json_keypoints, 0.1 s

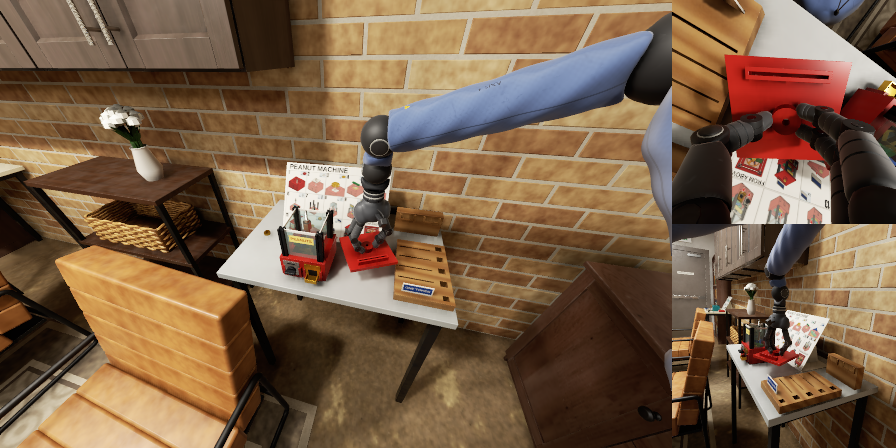R 696 -70 83, 0 0 -100, -28 96 0, 29, tips 0 -26 176, 15 25 178, -15 27 178. Base. Head 4 37. Camera 137 -6 586, 80 6 -60, 7 -100 -1
{"arm": {"points": [695.4, -70.0, 203.4, 702.5, -93.0, 83.3, 689.0, -46.1, 83.4], "thumb": [0.0, -25.8, 176.1], "index": [15.2, 24.7, 177.7], "middle": [-15.2, 26.5, 178.0]}, "base": [0.0, 0.0, 0.000], "head": [0.071, 0.648]}

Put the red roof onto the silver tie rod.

{"arm": {"points": [703.7, -72.6, 225.4, 711.3, -87.4, 105.3, 696.6, -56.6, 105.4], "thumb": [0.0, -1.0, 166.1], "index": [15.2, 6.0, 170.8], "middle": [-15.2, 4.7, 170.1]}}
